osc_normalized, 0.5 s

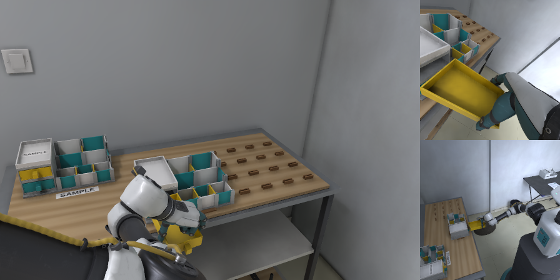R 330 -590 95, 20 1 -98, 8 -100 1, 92, tips 14 -8 124, 24 100 126, 6 99 126, -10 43 56, -22 42 50. Base. Camera -292 -395 692, 82 -36 -44, -39 -92 3

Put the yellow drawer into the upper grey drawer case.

[0.099, -0.001, -0.011, 0.002, -0.016, -0.007, -0.62, 0.002, -0.008, -0.001, -0.006, -0.005, 0.001, 0.000, 0.000, 0.000, 0.000, 0.000, 0.000, 0.000, 0.000, 0.000, 0.000, 0.000, 0.000]
